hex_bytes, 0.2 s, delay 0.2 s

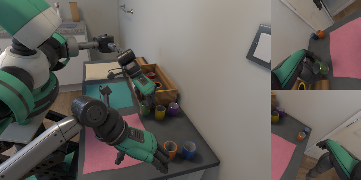R 19 395 244, 0 100 0, 100 0 5, 96, tips 15 -12 123, 21 106 124, 4 106 125, -13 107 122, -28 104 102. L 53 453 552, 13 98 12, -70 0 72, 39, tips 15 -18 124, 24 -72 125, 6 -72 125, -10 -42 56, -22 -41 52. Base. Camera 1312, 1 56 83, 100 -2 0

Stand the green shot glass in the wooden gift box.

8008008008008008000008008008008008008008008008008008008008008008007B48016778007F8831BFC800800800800800800800800800800800800800800800800800800
